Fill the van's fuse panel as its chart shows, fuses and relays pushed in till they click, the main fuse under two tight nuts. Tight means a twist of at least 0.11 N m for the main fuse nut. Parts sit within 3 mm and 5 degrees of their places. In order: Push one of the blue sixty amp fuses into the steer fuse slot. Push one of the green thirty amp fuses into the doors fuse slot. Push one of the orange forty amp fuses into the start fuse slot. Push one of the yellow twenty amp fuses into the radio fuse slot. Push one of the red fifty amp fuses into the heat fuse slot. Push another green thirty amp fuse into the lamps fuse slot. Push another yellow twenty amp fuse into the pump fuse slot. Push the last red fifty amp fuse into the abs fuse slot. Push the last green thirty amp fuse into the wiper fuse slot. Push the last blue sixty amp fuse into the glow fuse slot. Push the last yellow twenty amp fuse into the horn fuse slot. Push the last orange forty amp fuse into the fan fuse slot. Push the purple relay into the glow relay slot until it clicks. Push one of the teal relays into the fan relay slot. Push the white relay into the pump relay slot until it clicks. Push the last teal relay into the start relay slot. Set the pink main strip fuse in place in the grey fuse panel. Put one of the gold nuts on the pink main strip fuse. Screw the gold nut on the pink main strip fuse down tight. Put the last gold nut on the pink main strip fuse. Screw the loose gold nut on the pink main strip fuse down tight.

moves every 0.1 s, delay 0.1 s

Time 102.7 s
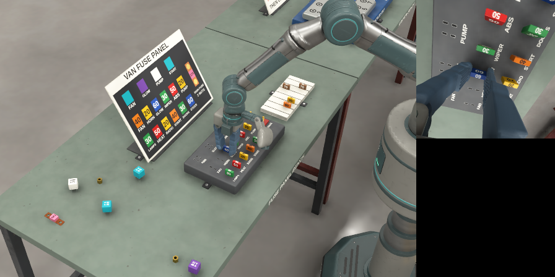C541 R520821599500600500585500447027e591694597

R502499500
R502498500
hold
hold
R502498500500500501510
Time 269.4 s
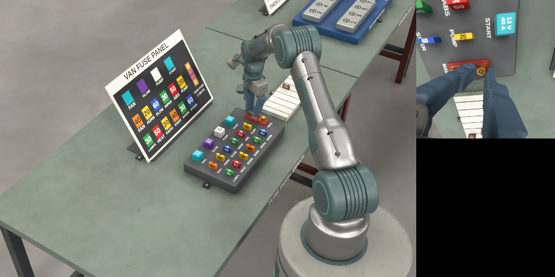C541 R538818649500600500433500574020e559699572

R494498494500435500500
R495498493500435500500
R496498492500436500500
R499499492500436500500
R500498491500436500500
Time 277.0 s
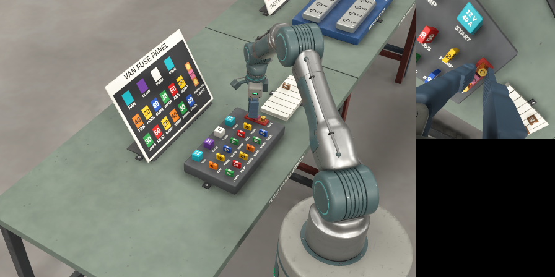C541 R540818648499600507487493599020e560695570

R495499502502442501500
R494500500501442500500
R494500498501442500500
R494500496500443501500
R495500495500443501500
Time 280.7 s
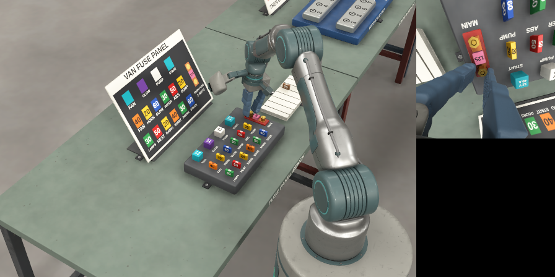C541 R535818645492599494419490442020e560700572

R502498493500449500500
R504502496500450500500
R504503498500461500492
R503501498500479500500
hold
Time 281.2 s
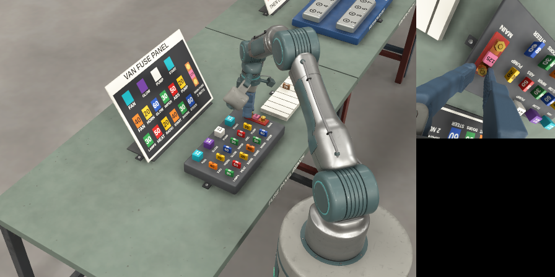C541 R536819644498599490480490402020e558701573

hold
R500499499499511500500
R500499501499530500500
R499499503500545500500
R500499504500550500500
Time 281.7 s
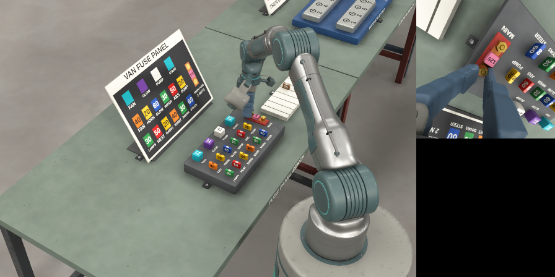C541 R536819644497599490471489405014e559702573

R501499504500551500500
R501498504500551500500
R502498502500541500506
R501498500500522501500
hold
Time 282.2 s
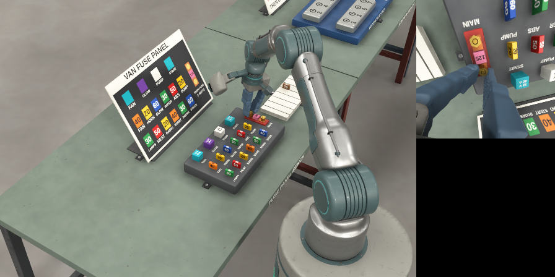C541 R536819647491599496409490461015e561700573

R502499497500501500500
R500498496500490500500
R498496493500471500500
R498495491501456500500
R500496491501450500500
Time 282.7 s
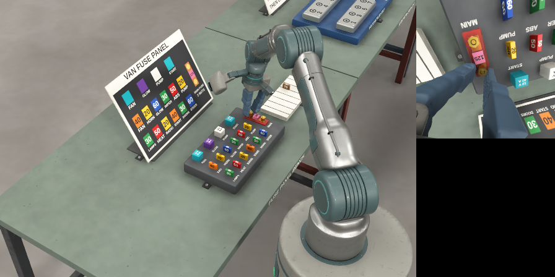C541 R535818646491599494415489448020e560700573

R502499493500450500500
R504502496500450499500
R504503498500460499492
R503501498500479500500
R501499498500494500500
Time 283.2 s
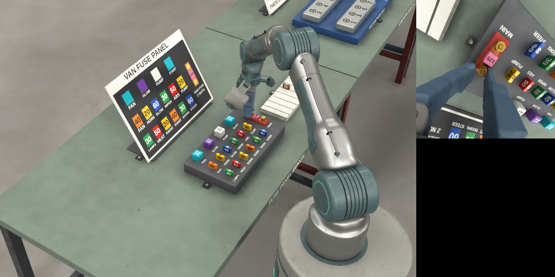C541 R536819644498599490481490402020e558701573

hold
hold
hold
R500499499500511500500
R499499501500529500500
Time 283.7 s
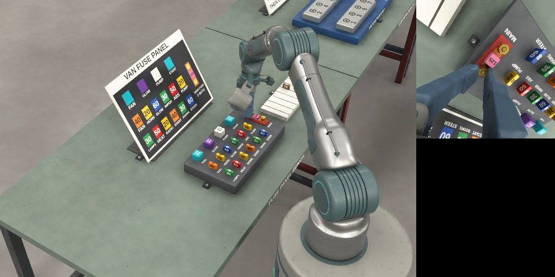C541 R536819644499599490486490402014e558701573

R499499503500544500500
R499499504500550501500
R500499504500551501500
R501499504500551501500
R501499502500540500506
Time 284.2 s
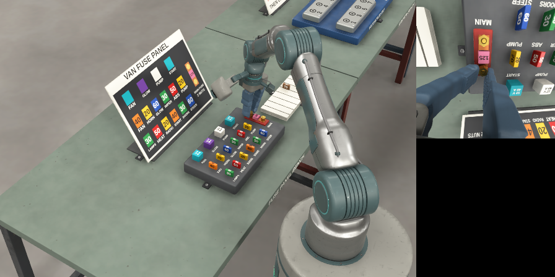C541 R536819646492599493421489439014e560701573

R501499500500522500500
R501499498
hold
hold
hold
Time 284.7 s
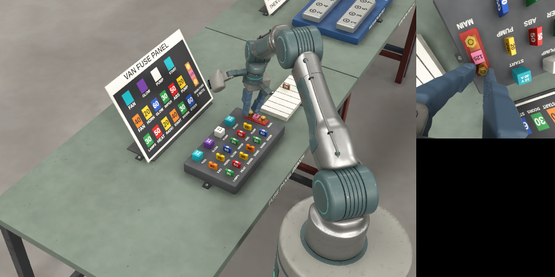C541 R536819647490599496407490464020e561700573

R500498495500489500500
R498495492500470500500
R498494491500455500500
R499495492500450500500
R502499494500450500500
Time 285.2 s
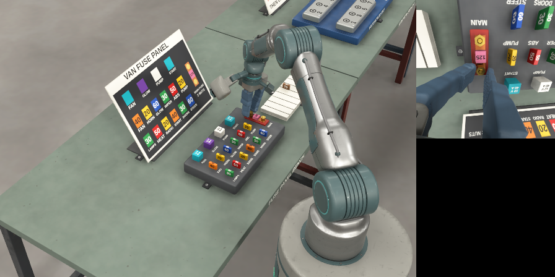C541 R535818644494599492438490423020e559700572

R504502495500450500500
R504503497500460500492
R503501498500479500500
R501499499500494500500
R501499498
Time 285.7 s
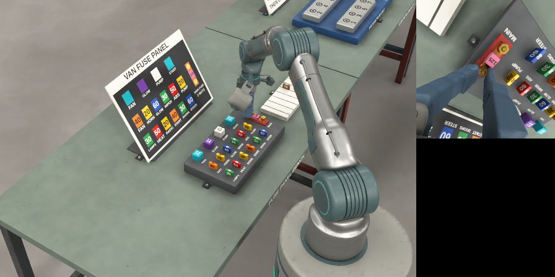C541 R536819644498599490486490401014e558702573

R501499499500511500500
R500499501500530500500
R499499503500545500500
R500499503500551500500
R500499504500551500500
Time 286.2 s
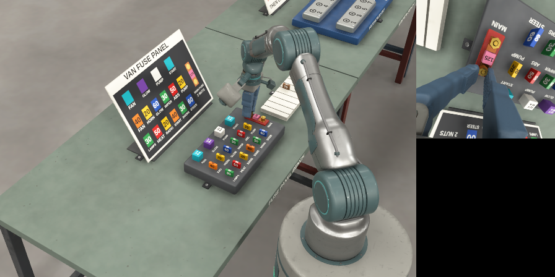C541 R535819645495599491448490415014e559702573

R501499504500551501500
R502499502500541501506
R501499500501523500500
R501499498
R501499497500501500500
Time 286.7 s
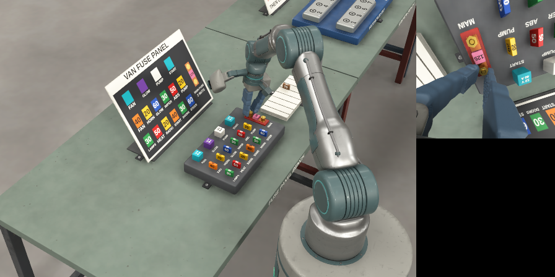C541 R536819647491599496408490462014e561700573

hold
hold
hold
hold
R500498496500490500500
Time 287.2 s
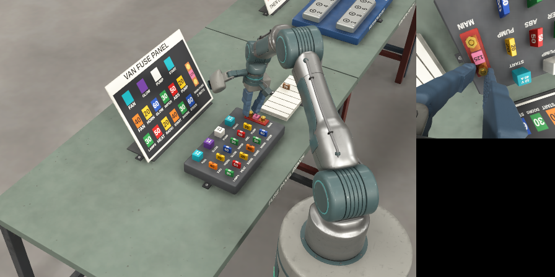C541 R536819647490599496408490462020e561700573

R498495493500472500500
R497494491500457500500
R499495492500450500500
R502499493500449500500
R504502495500450500500
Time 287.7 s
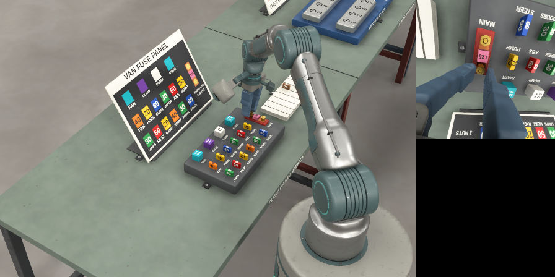C541 R535818644495599491452490413020e559700572

R504503497500461500492
R503502498500479500500
hold
R501499498
R501499499500511499500
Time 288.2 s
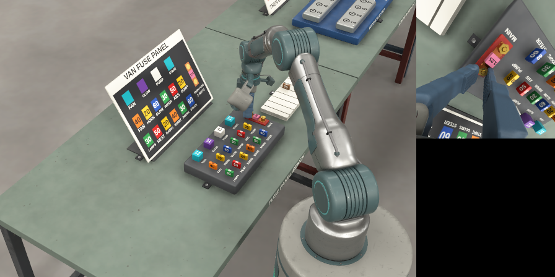C541 R536819644498599490487490401014e558701573

R500499501500530500500
R499499503500545500500
R500499503500551501500
R501499504500551500500
R501499503500551500500
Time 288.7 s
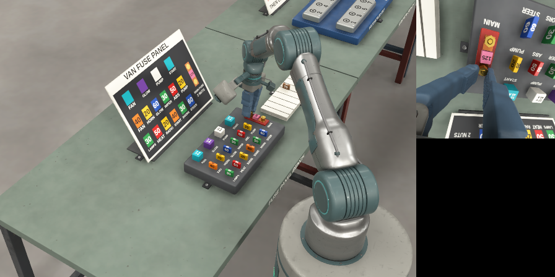C541 R535819645493599492434490426014e559701573

R502499502500541500500
R501499500500523501500
hold
hold
R501499497500500500506
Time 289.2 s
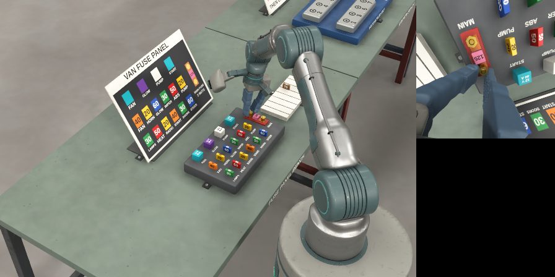C541 R536819647490599496408489463014e561700573

hold
hold
R502500497500501500500
R501499497500498500500
R499497494500481500500
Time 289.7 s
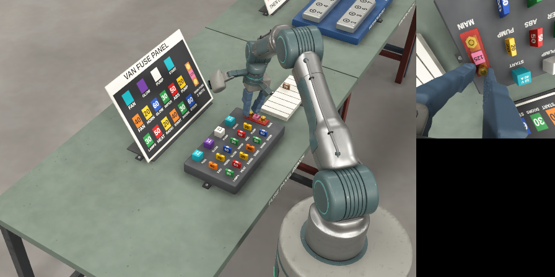C541 R536819647490599496408489463020e561700573

R497495492500463500500
R498495491500452500500
R501497492500450500500
R504501494500450500500
R504503497500453500489
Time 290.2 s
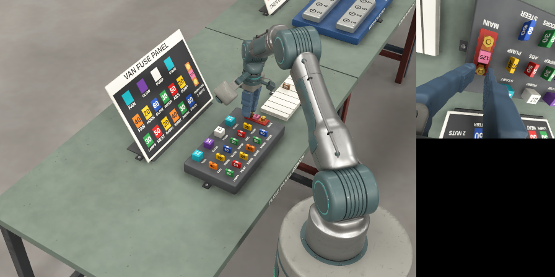C541 R535818644495599491452490413020e559700572

R503502498500469500500
hold
hold
hold
hold
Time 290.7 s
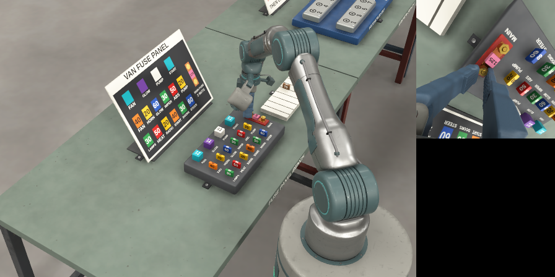C541 R536819644498599490486489401014e558702573

R501499498500504499495
R500499500500520500500
R499499502500538500500
R499499503500549500500
R500499503500551500500
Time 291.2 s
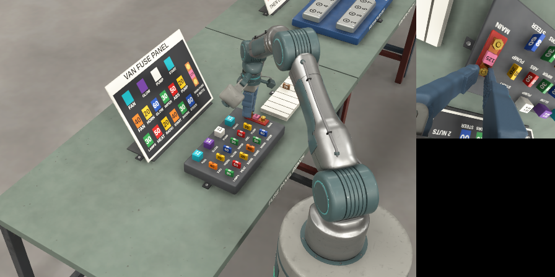C541 R536819645495599491448489415014e559702573

R501499503500552500500
R501499503501549500510
R501499501501532500506
R501499499501514500500
hold
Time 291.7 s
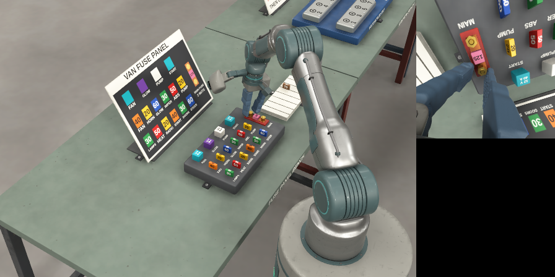C541 R535819647491599496408490462022e561700573

R500499497500498500500
R499497495500481500500
R498495492500463500500
R498495491500452500500
R500497492500450500500
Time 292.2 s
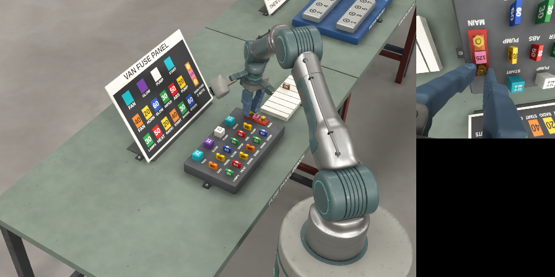C541 R535818645492599494425490434020e560700572

R503501494500450500500
R504503496500453500489
R504502498500469499500
hold
hold
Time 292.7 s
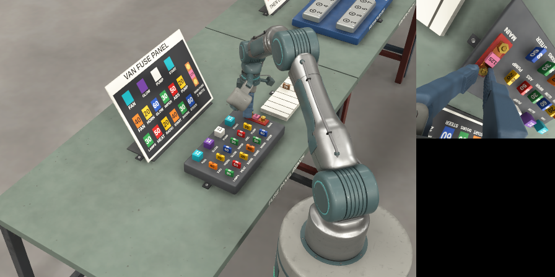C541 R536819644499599490487490401014e558702573

R501500498500505500500
R500500500500524500500
R499500502500543500500
R500500503500546501500
R500500502500538501500
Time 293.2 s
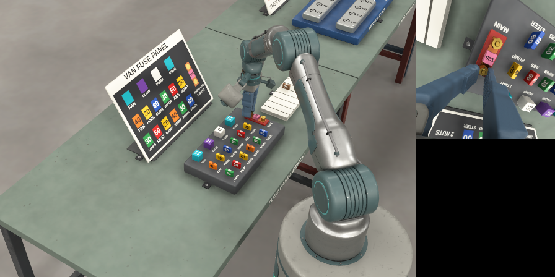C541 R535819645495599491446490416014e559702573

R501500501500531500500
R501500501500529500500
R501500501500529500500
R501499500500528501500
R501499499500519501500
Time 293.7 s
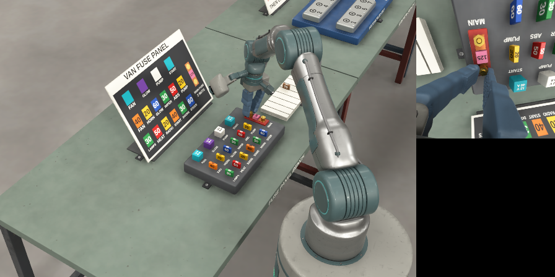C541 R536819647491599495413490451014e561700573

R501500498500509500500
hold
hold
R500500497500501500510
R500500497500501500506
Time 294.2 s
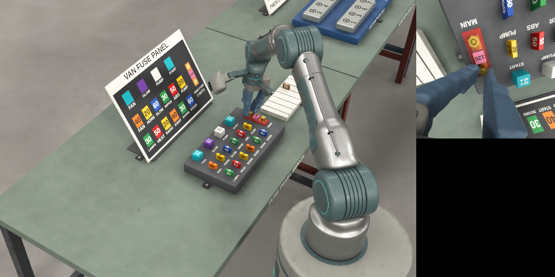C541 R536819647491599496410490457014e561700573

R501500497
hold
R501499499500500500500
R500499498500495500500
R500499497500490500490
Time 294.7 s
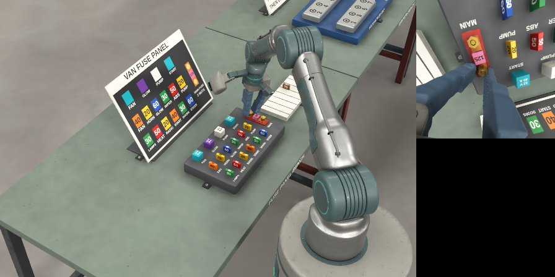C541 R536819646491599495411490455020e561700573

R500499497500492500500
hold
hold
R500499497500501500495
R501499498500509500500
